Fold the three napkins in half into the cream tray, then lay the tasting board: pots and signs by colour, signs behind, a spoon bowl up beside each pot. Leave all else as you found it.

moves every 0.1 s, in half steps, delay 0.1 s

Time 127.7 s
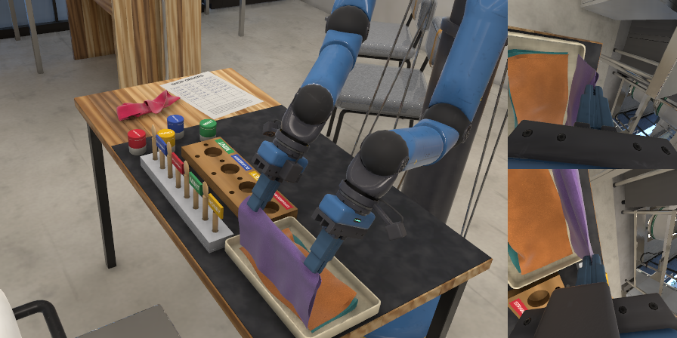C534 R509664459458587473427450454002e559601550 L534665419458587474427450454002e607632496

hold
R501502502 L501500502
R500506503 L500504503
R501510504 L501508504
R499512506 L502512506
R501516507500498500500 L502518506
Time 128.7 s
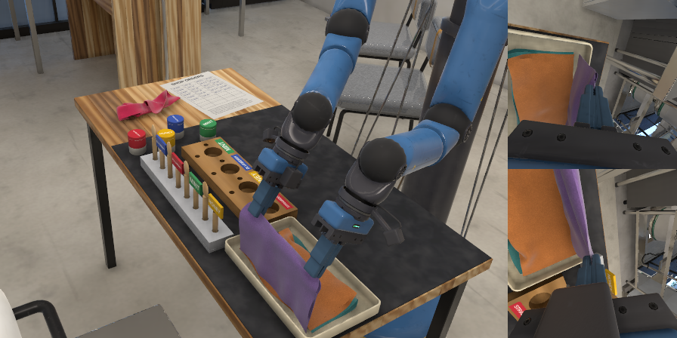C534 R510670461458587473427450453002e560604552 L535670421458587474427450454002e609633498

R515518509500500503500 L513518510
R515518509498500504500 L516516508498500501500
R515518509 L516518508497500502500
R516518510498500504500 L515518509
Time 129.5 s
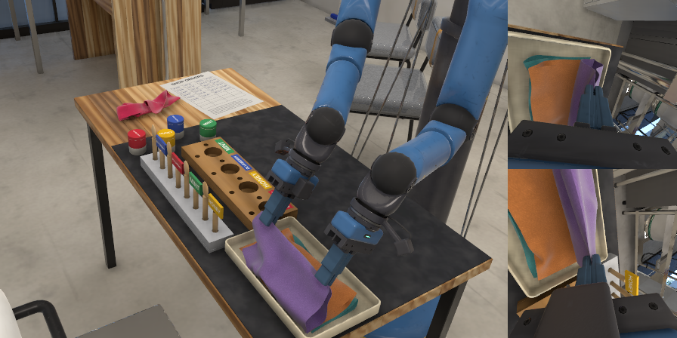C534 R516679465455584470429446455002e565612557 L541678425455584471429446455002e616636506

R513514510497500505500 L515516509497500502500
R516518510497500505500 L516516510497500505500
R516516510498500504500 L516514510497500505500
R517514512498502504500 L517514509497500505500
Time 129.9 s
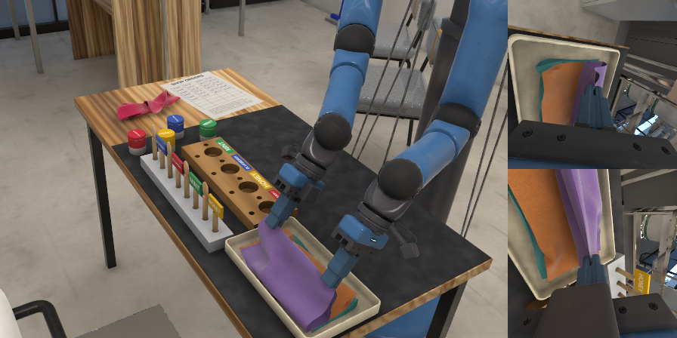C534 R519682467452582468431442456002e567616561 L545682427452582469431443456002e619637510

R516514510497500505500 L517516509497500505500
R516516510497500505500 L516516510
R516516510498500504500 L516516510497500502500
R514516512498500504500 L516514510497500505500
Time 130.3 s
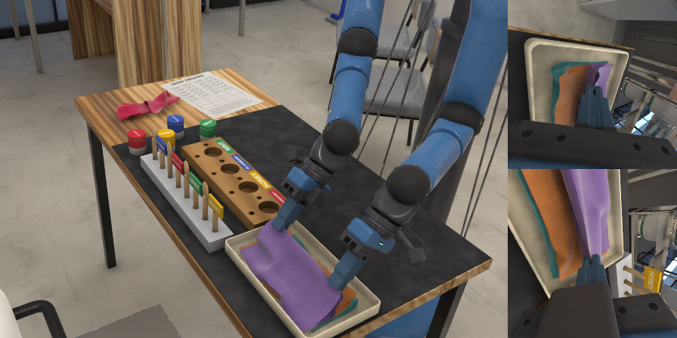C534 R523686470449579467433439458002e570619564 L548686430449580468433440457002e623638515

R516514510497500505500 L516514510497500505500
R516514510497500505500 L517514509497500505500
R517514512498500504500 L516514510
R513510510498500504500 L515512509497500502500
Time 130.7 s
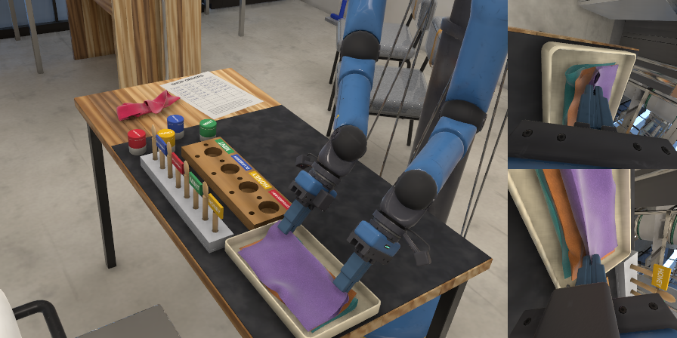C534 R527689472446577465435436459002e573622568 L552689432446577466435436459002e626638519

R511508507 L511508507
R507506505 L507506505
R504504502 L504502502500498503500
R501502502
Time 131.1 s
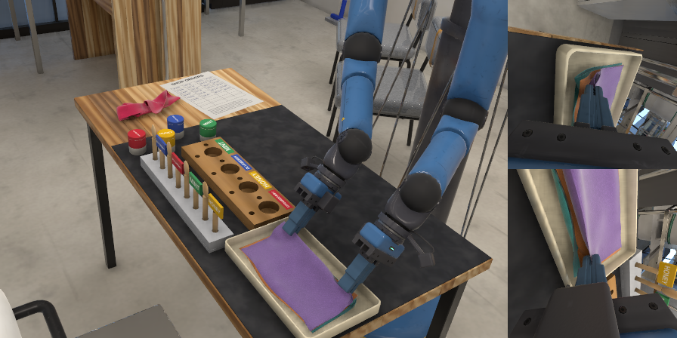C534 R529691473445576465436435459002e574623570 L554691433445576465436435460002e628638522

R501500502498500501500 L500500500500500500500
L500500500
hold
hold
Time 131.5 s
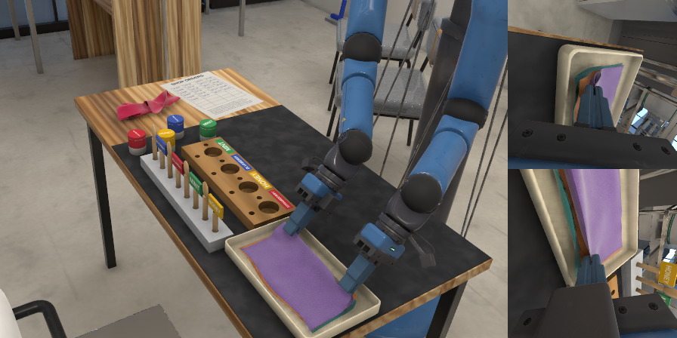C534 R529692474445575464436434460002e574623570 L555691434445576465436434459002e628638522

R500498500500500500513 L500500500500500500514
hold
R498500501
hold
hold
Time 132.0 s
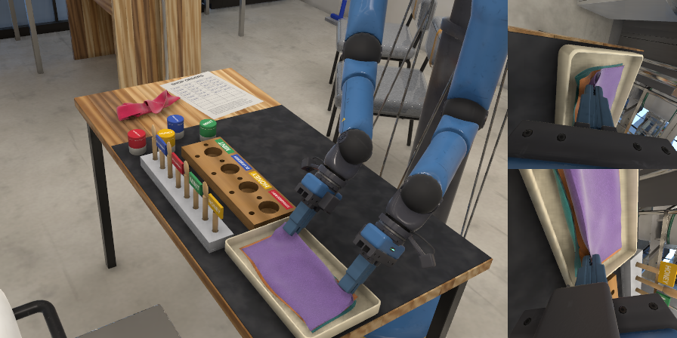C534 R529692474445575464436434460009e574623570 L555691434445576465436435459002e628638522

hold
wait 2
R502498499502500499500 L501498502
R503496500 L503496500500500497500
R504494502503502498500 L504494502502500496500
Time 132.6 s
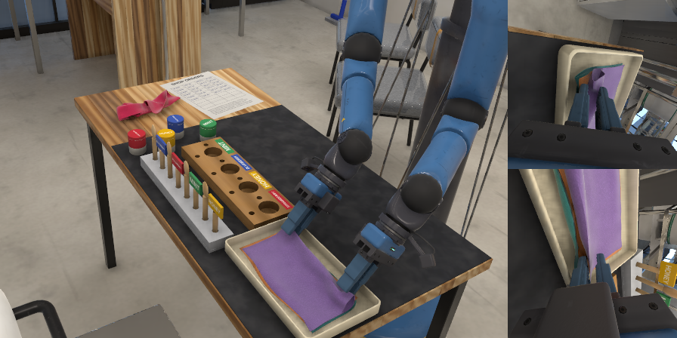C534 R529692474445576464436435459015e574623570 L555691434445576465436434459016e628638522

R508492504503502495500 L507490505503502495500
R510484503505500493500 L509486505505502493500
R511482507507500492500 L512484506504500492500
R512480508507500489500 L513480507505500491500
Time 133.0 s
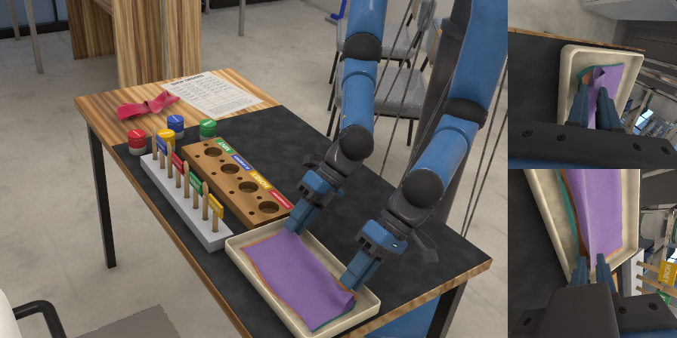C534 R531690474447578467434438458015e574623570 L556689434448579467433438458016e628638522

R513478510508500488500 L512478508507500489500
R509474508508500488500 L508472507508500488500
R503470508507500487500 L502468509510500487500
R499464511509500485500 L499464511509500485500
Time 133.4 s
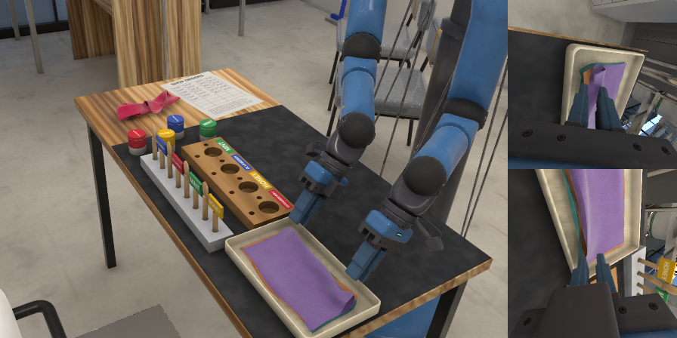C534 R533684476454584472429446455015e574624571 L559684436454584471429446455016e627638521

R495460517510500484500 L497462515510500484500
R494460518509500485500 L495462517509500485500
R495464517507500489500 L495466517508500488500
R496476511507502492500 L496474514507500492500
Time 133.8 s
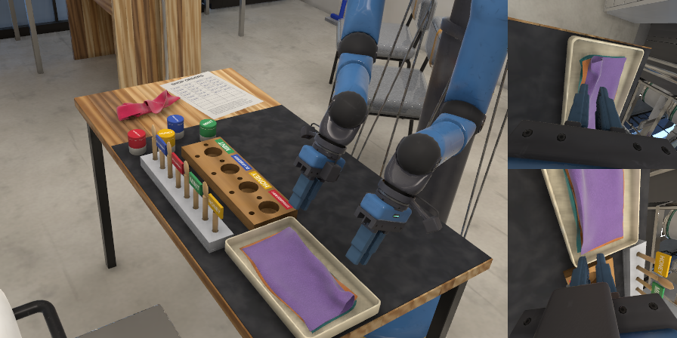C534 R533676479464591477424458451015e571623571 L558676439464590477423457452016e624638517

R498486507503502495500 L498484507503502495500
R500492503 L500494503
hold
hold
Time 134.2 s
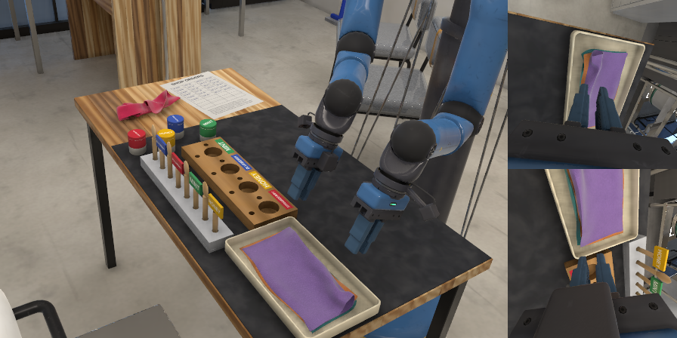C534 R532672481468593480421462451015e570623570 L558672441468593480421462451016e622638515

L500498500
hold
L498502497500498497500
L497506492503498495496
L495512484507500492500
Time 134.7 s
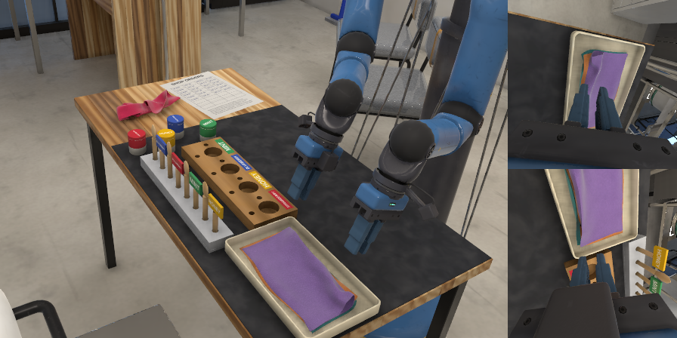C534 R532672481468593480421462451015e570623570 L557673440469593480421464450016e622638514

L493518478508500488493
L490522475509500485500
L490524472508500484500
L492524473509500485500
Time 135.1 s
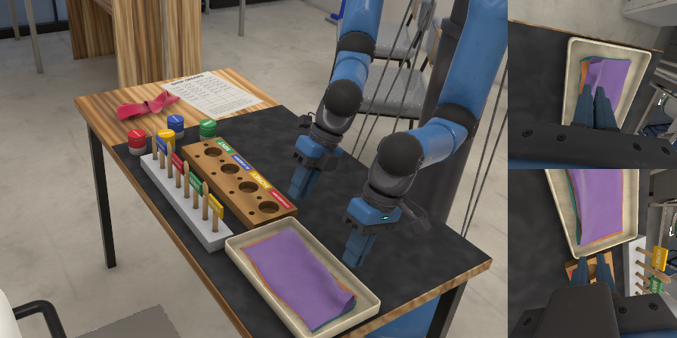C534 R532672481468593480421462451015e570623570 L555677435478597486418474448007e616637507

L493524478508500488493
L495522484507500489500
L497520490504500492500
L499522493502500493500
